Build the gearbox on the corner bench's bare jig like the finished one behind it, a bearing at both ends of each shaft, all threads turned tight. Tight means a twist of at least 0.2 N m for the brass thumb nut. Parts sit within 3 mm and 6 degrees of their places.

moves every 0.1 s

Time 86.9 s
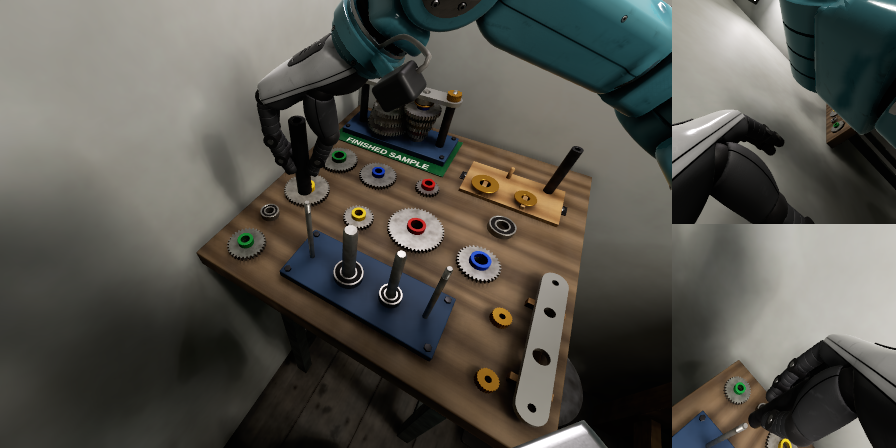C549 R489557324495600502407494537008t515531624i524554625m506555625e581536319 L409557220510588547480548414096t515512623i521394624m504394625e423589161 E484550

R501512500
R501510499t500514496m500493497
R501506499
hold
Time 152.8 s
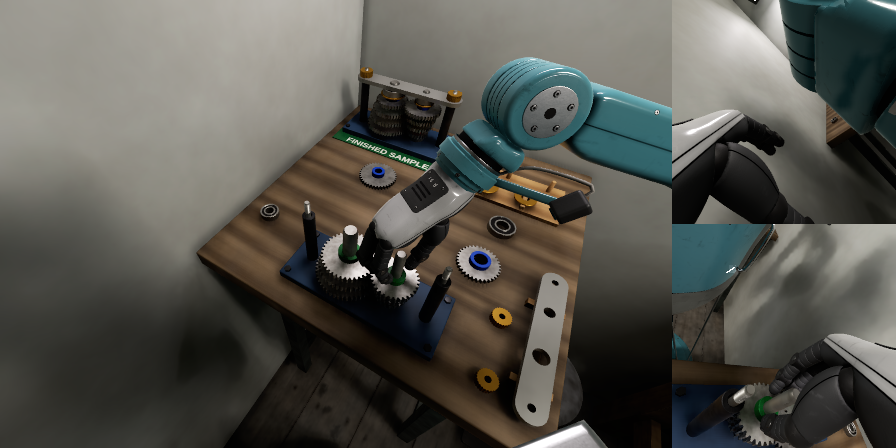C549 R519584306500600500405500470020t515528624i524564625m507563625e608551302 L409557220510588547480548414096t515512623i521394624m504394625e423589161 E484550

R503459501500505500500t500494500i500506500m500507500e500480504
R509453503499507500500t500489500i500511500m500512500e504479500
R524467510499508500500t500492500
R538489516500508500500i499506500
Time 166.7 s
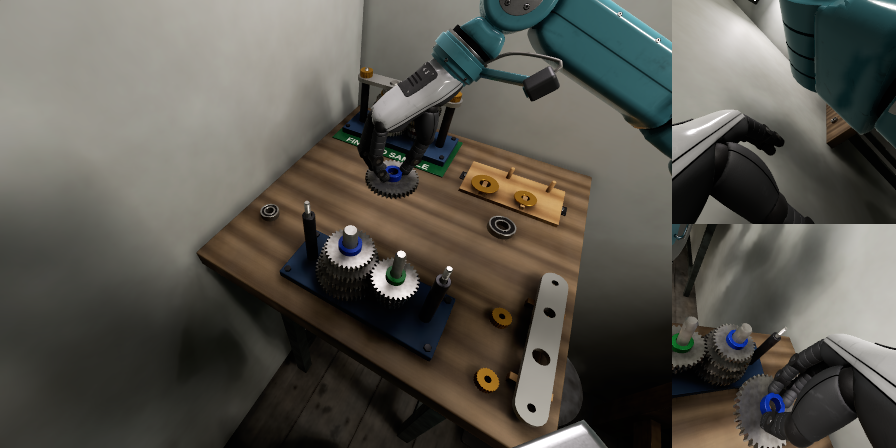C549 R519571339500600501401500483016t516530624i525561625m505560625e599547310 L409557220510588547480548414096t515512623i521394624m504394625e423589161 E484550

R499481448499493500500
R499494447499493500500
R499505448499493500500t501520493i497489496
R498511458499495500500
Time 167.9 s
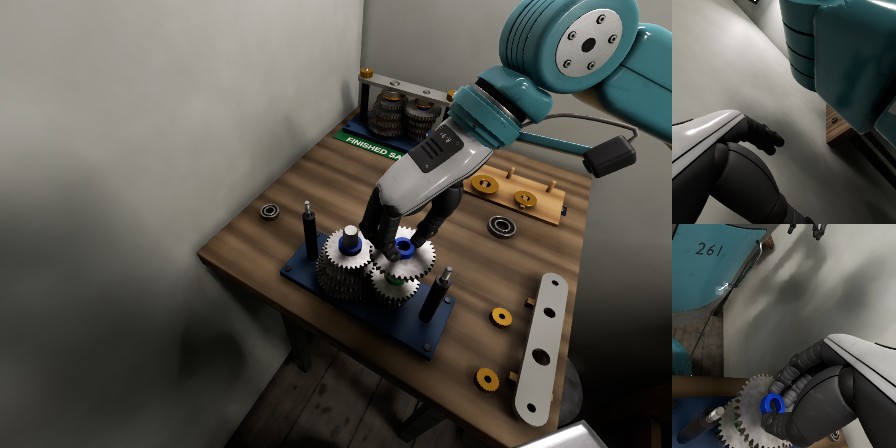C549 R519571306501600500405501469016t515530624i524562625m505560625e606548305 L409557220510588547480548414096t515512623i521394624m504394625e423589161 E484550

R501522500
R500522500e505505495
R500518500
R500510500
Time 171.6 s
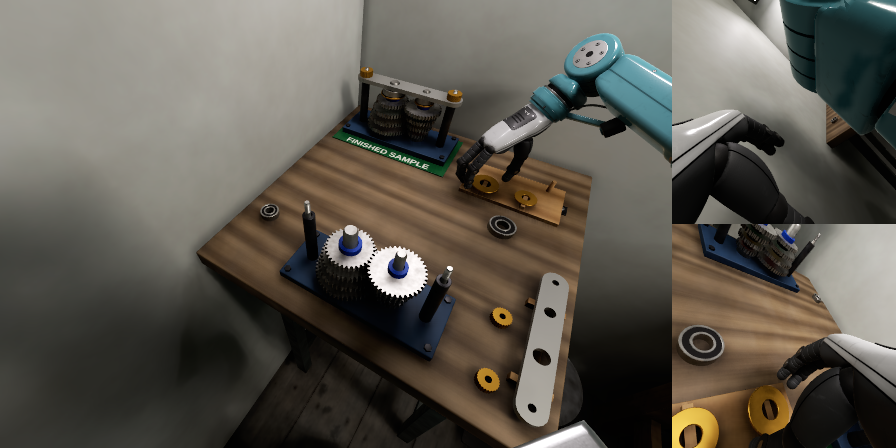C549 R572600366499600500401499486066t515506624i524587625m506587625e605553304 L409556220510588547480548414096t515512623i521394624m504394625e423589161 E484550

R500508500
R500505500
hold
hold
Rt500506500i500495500m500495500
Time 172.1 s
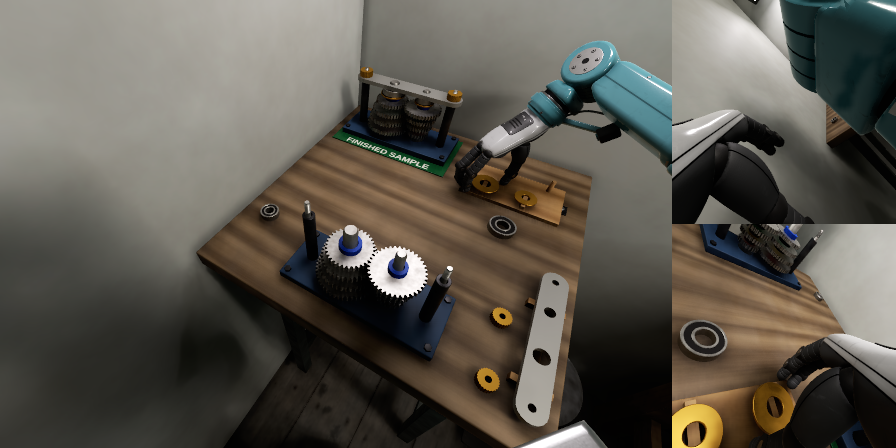C549 R572602366499600500401499486066t515506624i524587625m506587625e604554304 L409556220510588547480548414096t515512623i521394624m504394625e423589161 E484550

R500500500
Rt500506500
Rt500505500i500495500m500495500
Rt500504500i500495500m500495500
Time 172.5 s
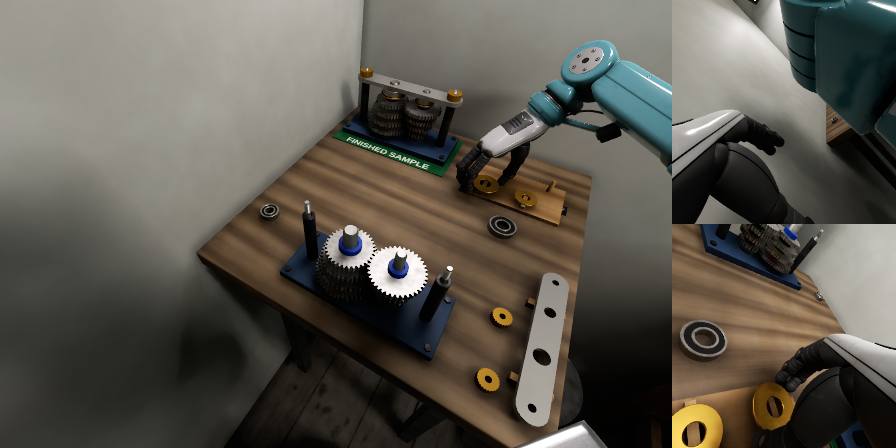C549 R572602366499600500401499486053t515512624i523581626m506581625e604554304 L409556220510588547480548414096t515512623i521394624m504394625e423589161 E484550

Rt500504500i500495500m500495500
Rt500504500i500495500m500495500
Rt500504500i500495500m500495500
Rt500499500i500499500m500495500
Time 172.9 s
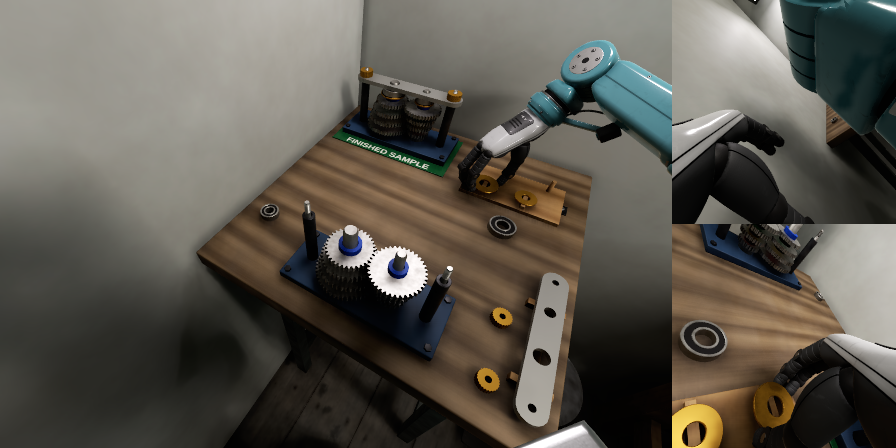C549 R572602366500600500401500486046t515514624i524576626m506575625e604554304 L409556220510588547480548414096t515512623i521394624m504394625e423589161 E484550

Ri500501500m500495500
Rt500504500i500498500m500499500
Rt501512499i500494499m500497499
Rt501518498i499491499m500495498
Rm500494498
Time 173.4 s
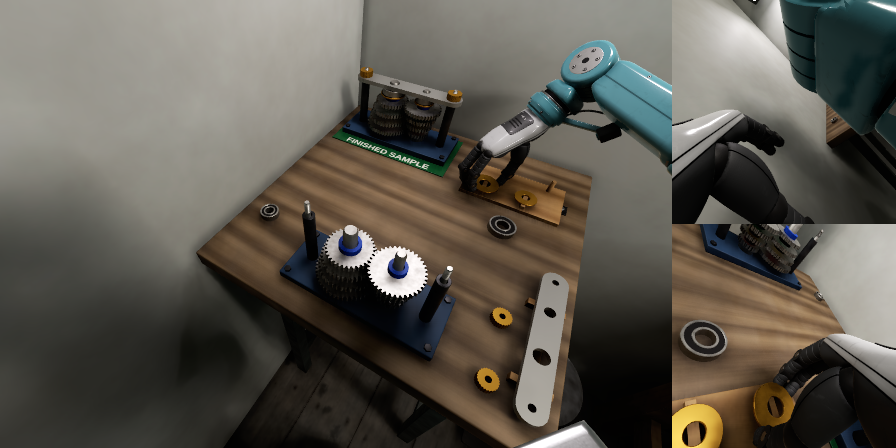C549 R572602366500600500401500486043t515516624i524574625m506574625e604554304 L409556220510588547480548414096t515512623i521394624m504394625e423589161 E484550

Rt501517497i499491499m500492498
Rt501517497
hold
R499499500
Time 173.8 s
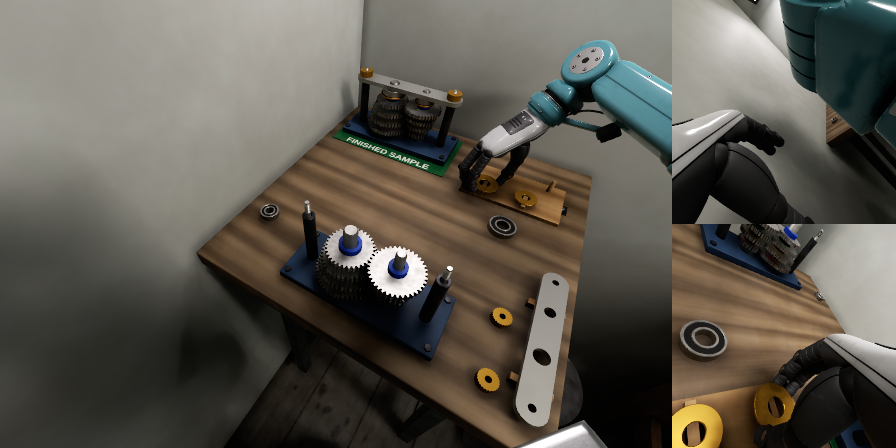C549 R572602366500600500401499486042t515516624i524574626m506574625e604554304 L409556220510588547480548414096t515512623i521394624m504394625e423589161 E484550

R495492496
R489484492
R478480483e513492490
R468479476
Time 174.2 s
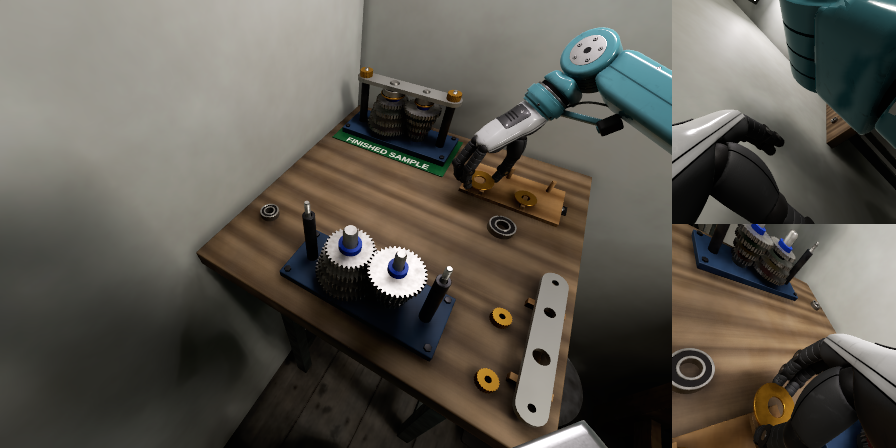C549 R566597363500600500401500486042t515517624i524574626m506574625e608553302 L409556220510588547480548414096t515512623i521394624m504394625e423589161 E484550

R463479471
R462479471
R462479471
R462479471
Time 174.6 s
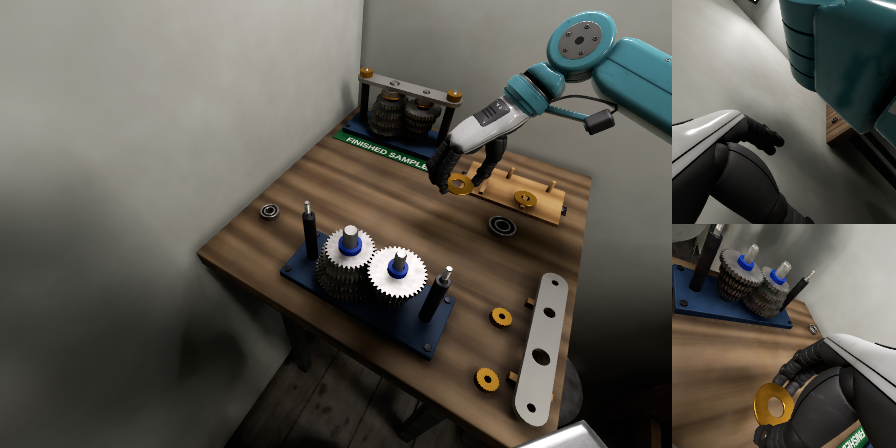C549 R548587349500600500401500486042t515517624i524574626m506574625e612551299 L409557220510588547480548414096t515512623i521394624m504394625e423589162 E484550

R462479471
R462480472e497494505
R462480472
R462479471
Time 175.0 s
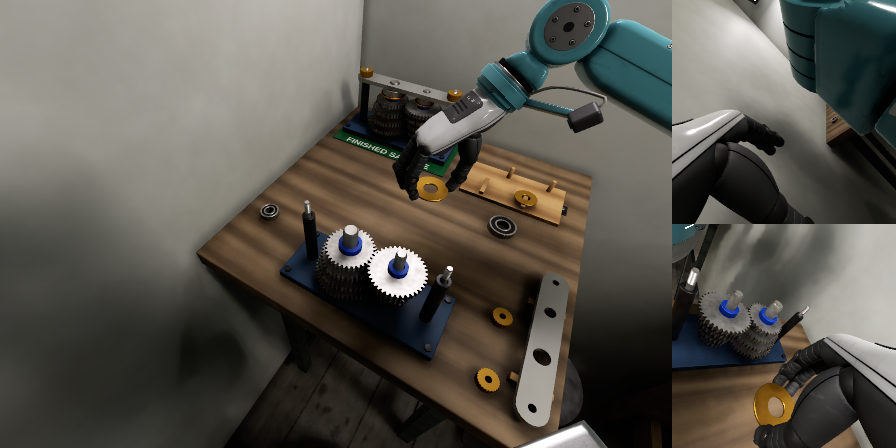C549 R532578336500600500401500486042t515517624i524574626m506574625e610548300 L409556220510588547480548414096t515512623i521394624m504394625e423589161 E484550

R462479471
R462480471
R462480471
R462481472
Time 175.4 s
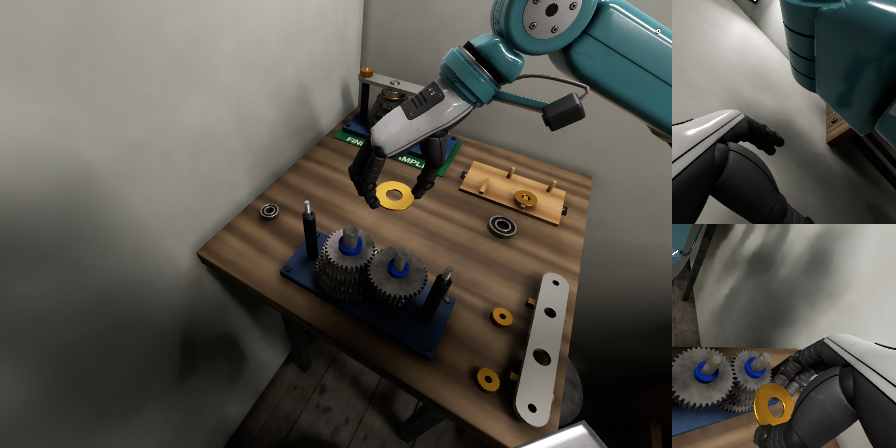C549 R516569324500600500401500486042t515517624i524574626m506574625e603547307 L409556220510588547480548414096t515512623i521394624m504394625e423589161 E484550

R463489472
R466500474
R478512483e487503507
R490519492
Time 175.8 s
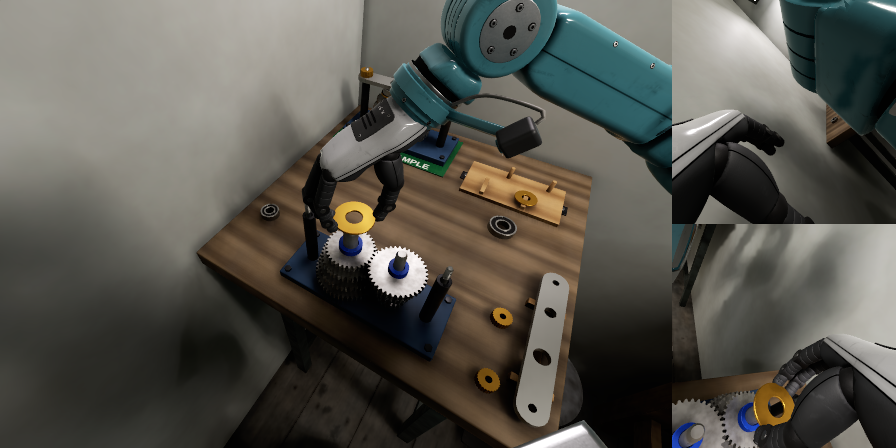C549 R504571315500600500401500486042t515517624i524574626m506574625e594547313 L409556220510588547480548414096t515512623i521394624m504394625e423589161 E484550

R498514498
hold
hold
hold
R501505501
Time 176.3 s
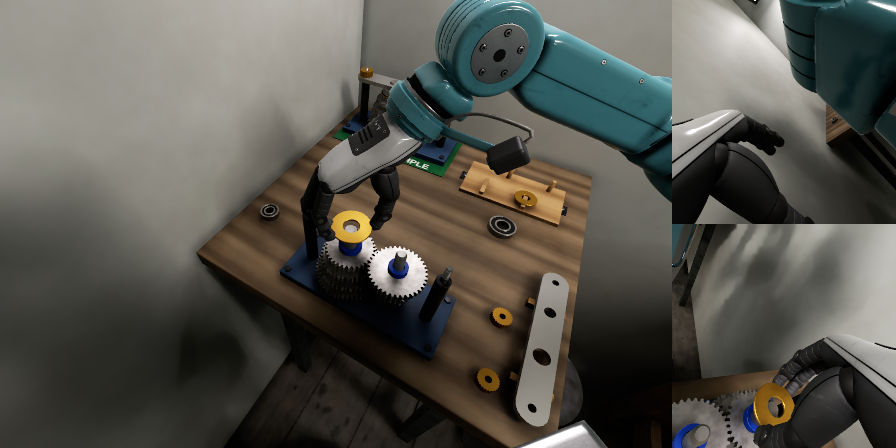C549 R504573315499600500401499486042t515517624i524574626m506574625e594549312 L409556220510588547480548414096t515512623i521394624m504394625e423589161 E484550

R500509501
R500512500
R500513500
R500514500
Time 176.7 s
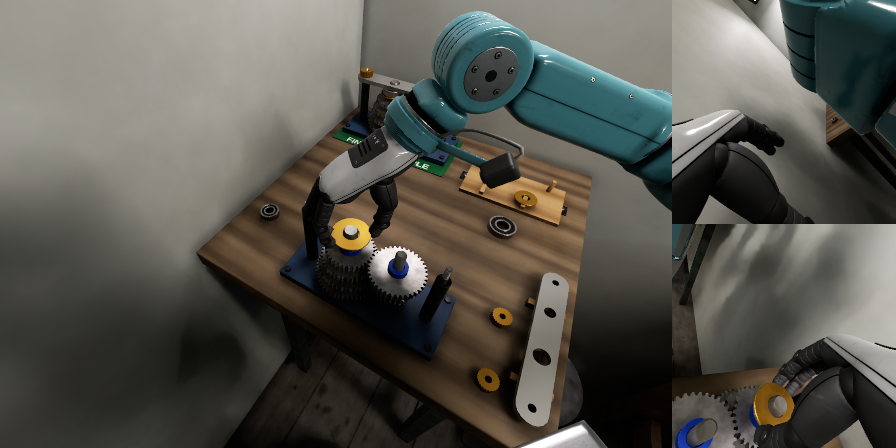C549 R504577315499600500401499486042t515517624i524574626m506574625e595551311 L409556220510588547480548414096t515512623i521394624m504394625e423589161 E484550

R500512500
R500507500
hold
hold
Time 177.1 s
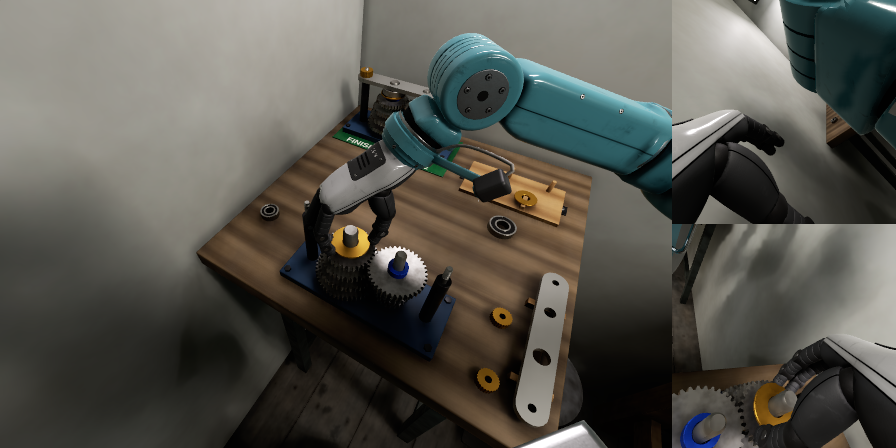C549 R504581315499600500401499486042t515517624i524574626m506574625e596552311 L409556220510588547480548414096t515512623i521394624m504394625e423589161 E484550

hold
Rt500508499i499495499m500496499
R500499500t500499500i500499500m500499500
R500498500i500501500m500501500
R500496500t500499500i500502500m500502500
R501487500t500499500i500502500m500502500
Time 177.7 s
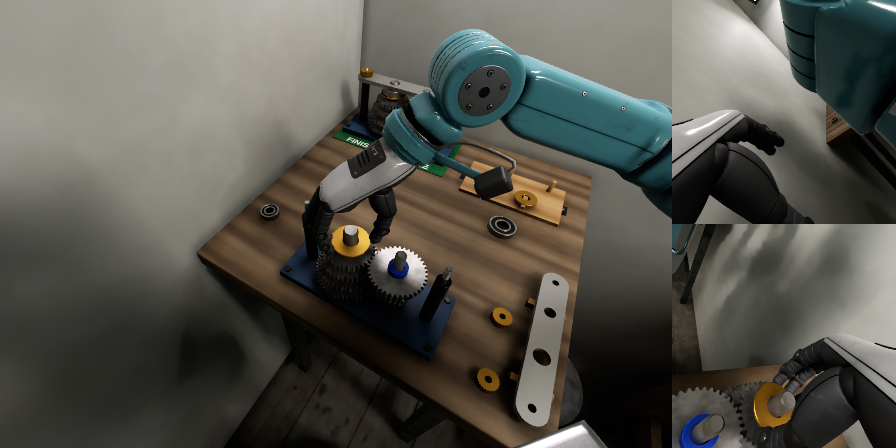C549 R504580315499600500401499486047t515514624i524576626m506576626e595552311 L409556220510588547480548414096t515512623i521394624m504394625e423589161 E484550

R502477501t500498500i500503500m500503500
R511469506t500493500i500509500m500508500
R522466512t500495500i500508500
R535475517
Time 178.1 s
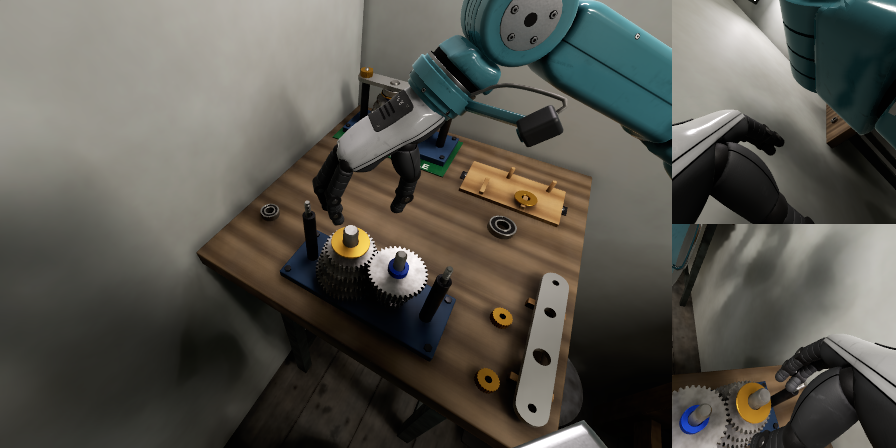C549 R510567318499600500401499486059t515509624i524584626m506584626e597547311 L409556220510588547480548414096t515512623i521394624m504394625e423589161 E484550

R543488521i500501500
R547498523e529494478
R547504523
R546510523
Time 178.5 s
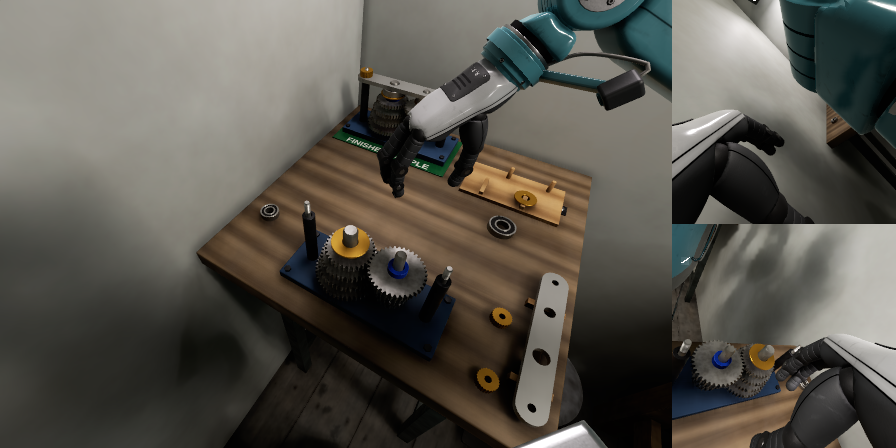C549 R528566327499600500401499486060t515509624i524585626m506584626e609545302 L409556220510588547480548415096t515512623i521394624m504394625e423589161 E484550

R545515523
R544519522
R542522521
R542524521
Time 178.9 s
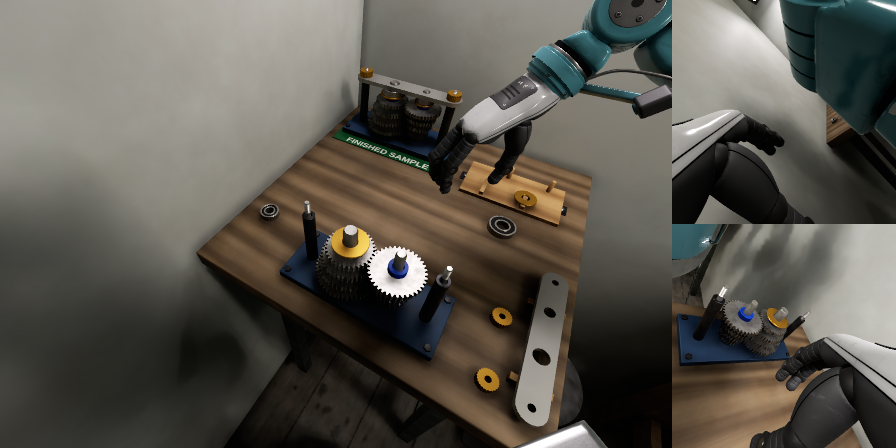C549 R546574336499600500401499486060t515509624i524585626m506584626e617545294 L409556220510588547480548415096t515512623i521394624m504394625e423589161 E484550

R542524521
R542524521
R542523520
R542523520
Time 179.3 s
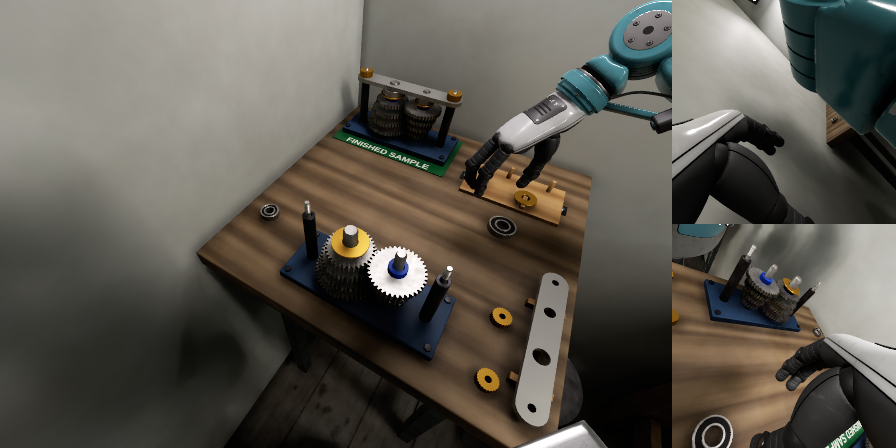C549 R565584345499600499401499486060t515509624i524585626m506584626e619547290 L409556220510588547480548415096t515512623i521394624m504394625e423589161 E484550

R542523521e498501503
R541524521
R539523520501500499500
R530522515
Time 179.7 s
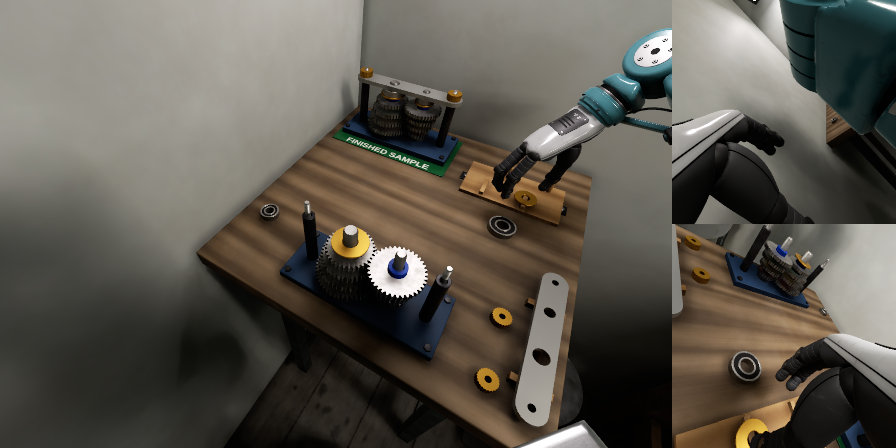C549 R582594354499600500401499486060t515509624i524585626m506584626e618548292 L409557220510588547480548414096t515512623i521394624m504394625e423589161 E484550

R520518510
R509510505
R503503502
hold
hold
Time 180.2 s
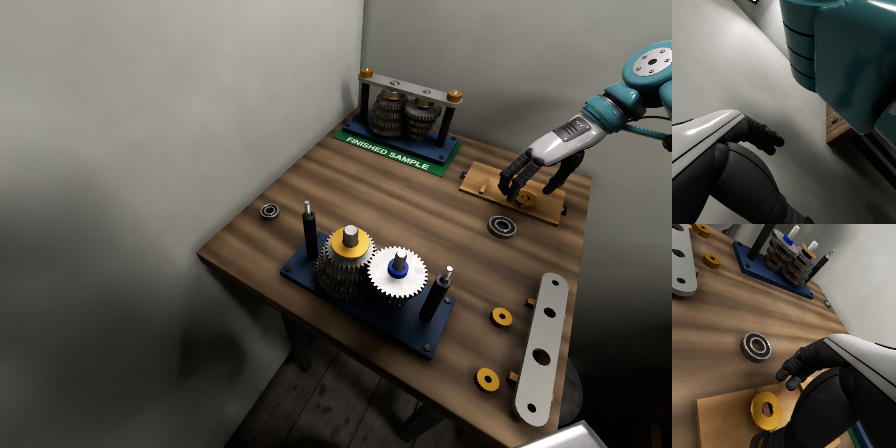C549 R588599357499600500401499486060t515509624i524585626m506584626e616550294 L409557220510588547480548414096t515512623i521394624m504394625e423589161 E484550

R499504500
R500508500
R500509500
R500508500
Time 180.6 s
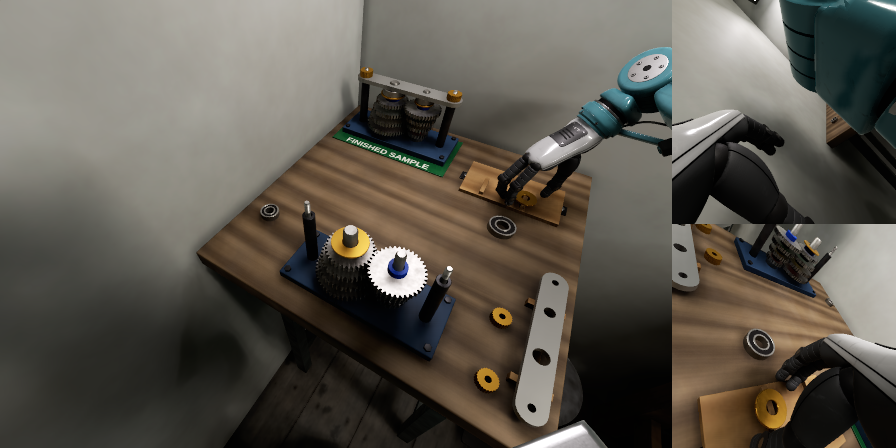C549 R588601357500600500401500486060t515509624i524585626m506584626e615551294 L409557220510588547480548414096t515512623i521394624m504394625e423589161 E484550

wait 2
Ri500500499
hold
Rt500503500i500499500m500497500
Rt500505500i500495500m500495500
R500500500t500505500
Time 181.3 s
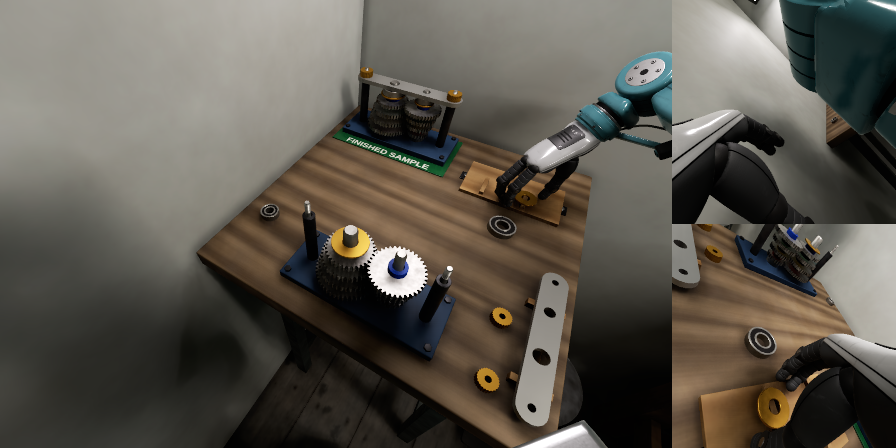C549 R588602357499600500401499486059t515510624i524584625m506583625e616551294 L409557220510588547480548414096t515512623i521394624m504394625e423589161 E484550

Rt500505500i500495500m500495500
Rt500504500i500495500m500495500
Rt500504500i500495500m500495500
Rt500504500i500495500m500495500
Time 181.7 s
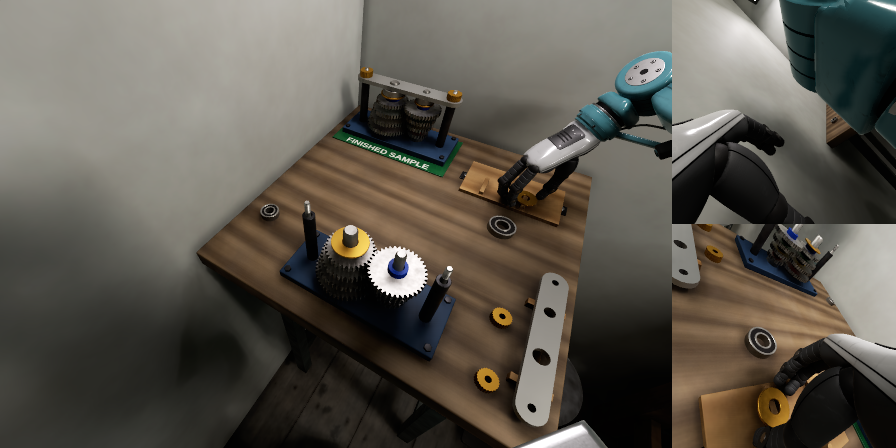C549 R588602357500600500401500486047t515515624i524577625m506577625e616551294 L409557220510588547480548414096t515512623i521394624m504394625e423589161 E484550

Rt500504500i500495500m500495500
Rt500504500i500495500m500495500
Rt500504500i500495500m500495500
Rt500505500i500495500m500495500
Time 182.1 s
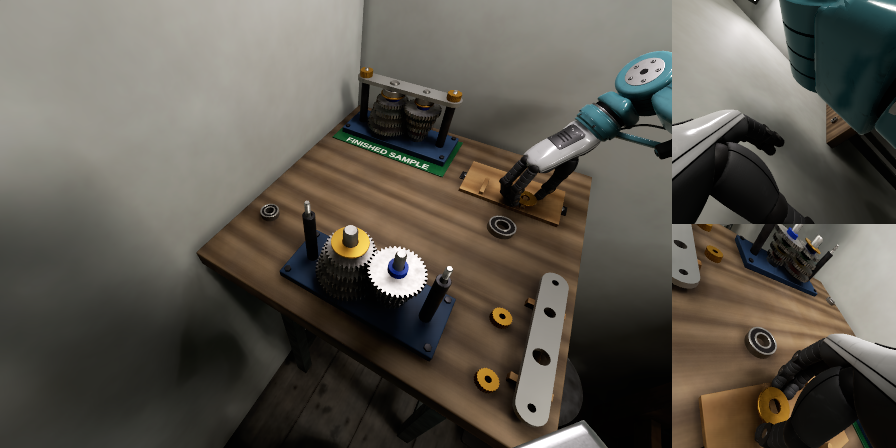C549 R588602357500600500401500486036t515519624i524570625m506570625e615551294 L409557220510588547480548414096t515512623i521394624m504394625e423589161 E484550

Rt500505500i500495500m500495500
Rt500501500i499499500m500499500
Rt500507499i499498499m500498499
Rt501513497i499495498m500495497
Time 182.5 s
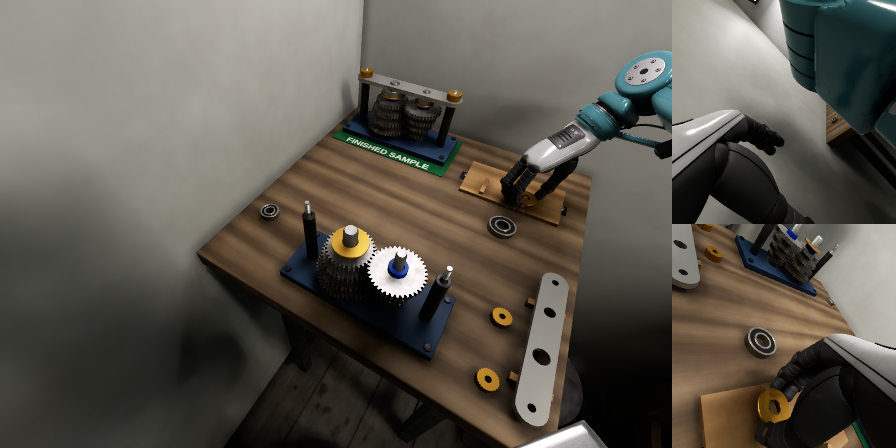C549 R588602357500600500401500486034t515519625i524569626m506568626e616551294 L409557220510588547480548414096t515512623i521394624m504394625e423589161 E484550

Rt501518496i499492498m500493497
hold
Rm500492498
R499499499
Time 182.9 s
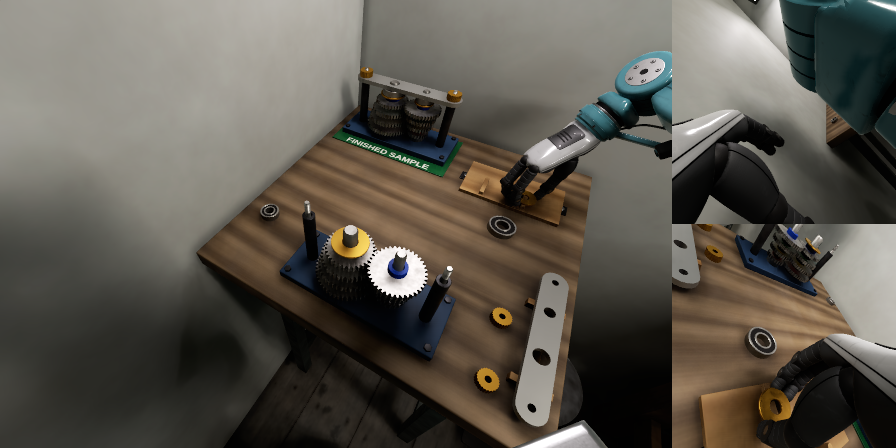C549 R588602357500600500401500486031t515522624i524568625m506568625e615551294 L409557220510588547480548414096t515512623i521394624m504394625e423589161 E484550

R495492496i499492498
R489484492500499500500
R478480484500498500500
R467479476500498500500
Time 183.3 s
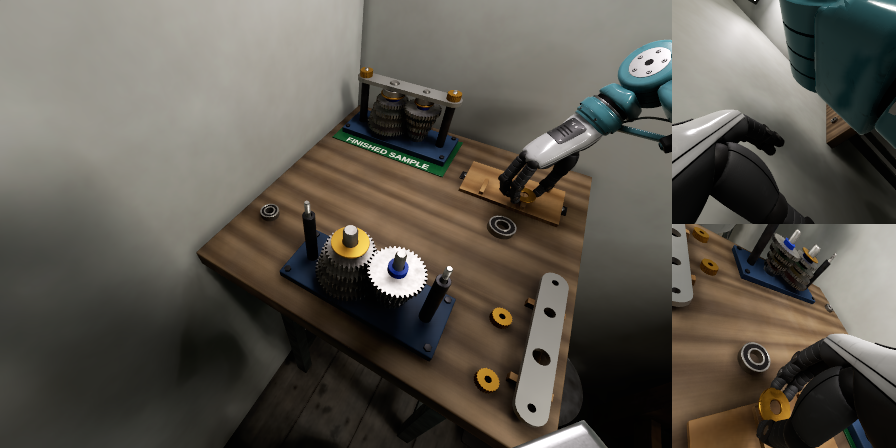C549 R583597353500600500401500484031t515522624i524568625m506568625e618549291 L409556220510588547480548414096t515512623i521394624m504394625e423589161 E484550

R462479472500498501500
R461479471500497501500
R461479472500497501500
R461479472499497501500
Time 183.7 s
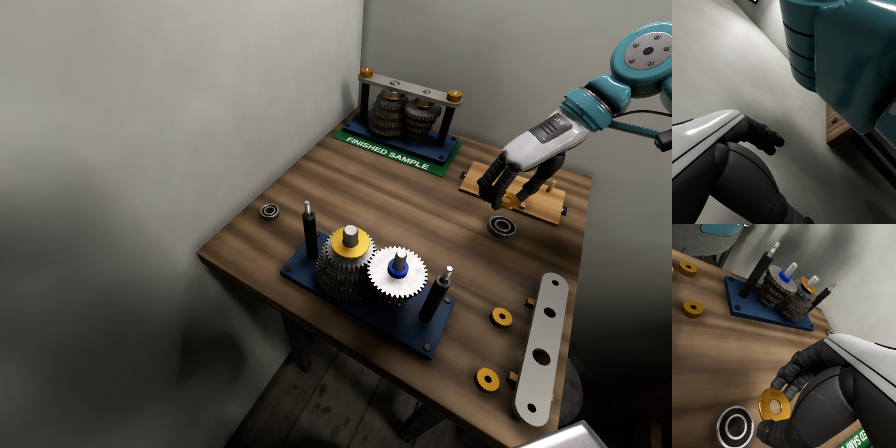C549 R566588341500600501402500481031t515522624i524568625m506568625e622546287 L409557220510588547480548414096t515512623i521394624m504394625e423589161 E484550

R461479472499497501500
R461479472500497500500e498495504
R461479472500497500500
R461480471
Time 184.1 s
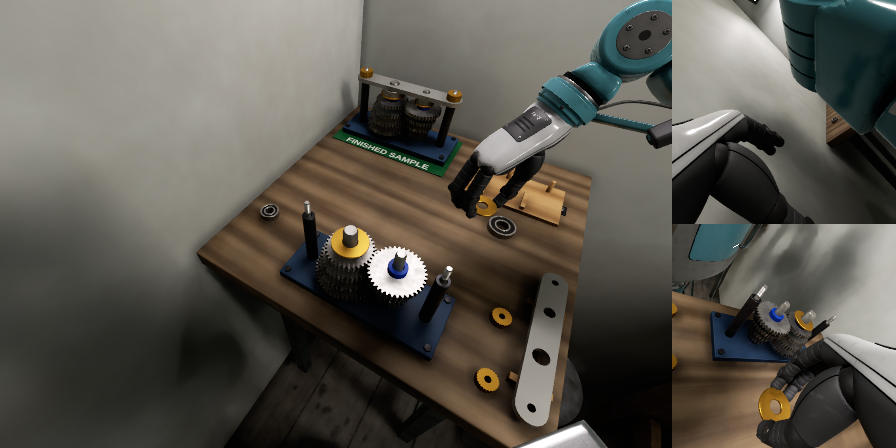C549 R552580330500600501403501477031t515522624i524568625m506568625e621544288 L409557220510588547480548414096t515512623i521394624m504394625e423589161 E484550

R461480472499498501500
R462480472499497501500
R462480472500497501500
R461481472500497501500
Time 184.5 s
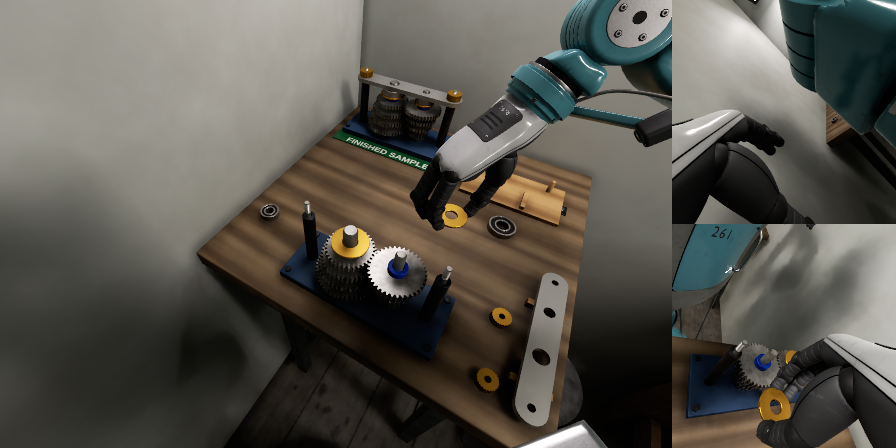C549 R533571317500600500404500473031t515522624i524568625m506568625e615545296 L409557220510588547480548414096t515512623i521394624m504394625e423589161 E484550

R462489472499497500500e478500524
R465500474499497500500
R477512483
R490519493500499501500
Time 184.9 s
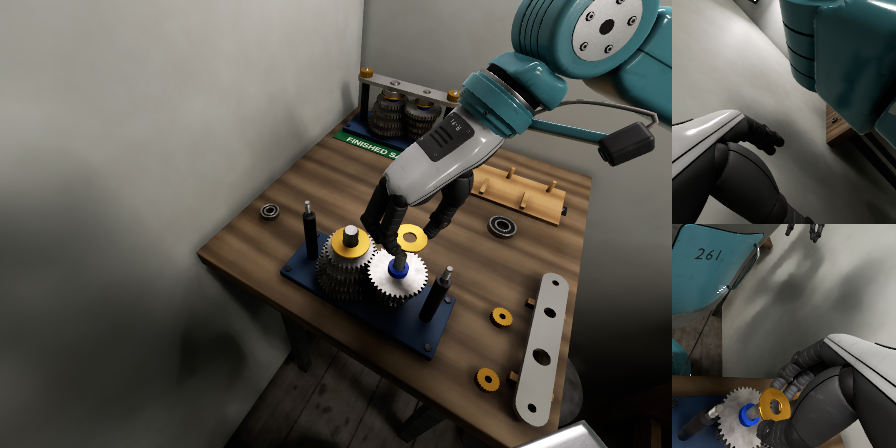C549 R519570306500600500405500470031t515522624i524568625m506568625e607546304 L409557220510588547480548414096t515512623i521394624m504394625e423589161 E484550

R499514498
R500505500
hold
hold
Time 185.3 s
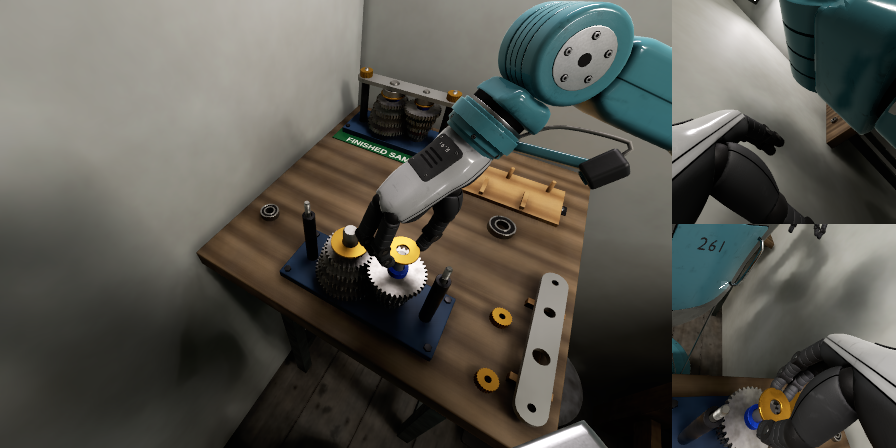C549 R518573306500600500405500469031t515522624i524568625m506568625e607548304 L409557220510588547480548414096t515512623i521394624m504394625e423589161 E484550

R501504500
R501509500
R500512500
R500513500
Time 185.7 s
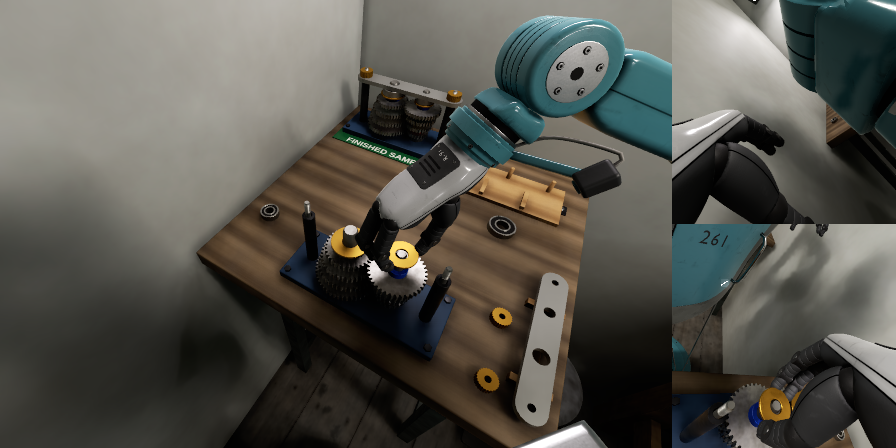C549 R519576306499600500405500469031t515522624i524568625m506568625e608549303 L409557220510588547480548414096t515512623i521394624m504394625e423589161 E484550

R500513500
R500512500
R500507500
hold
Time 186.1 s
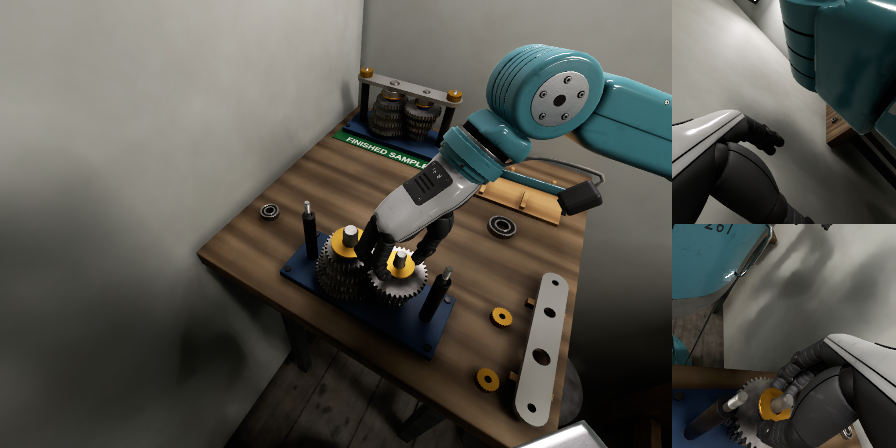C549 R519581306499600500405499469031t515522624i524568625m506568625e608551302 L409557220510588547480548414096t515512623i521394624m504394625e423589161 E484550

hold
Rt501512498i499494499m500493498
Rt500504499i500498499m500498499
R500499500t500499500i500501500m500501500
R500496500t500499500i500501500m500501500
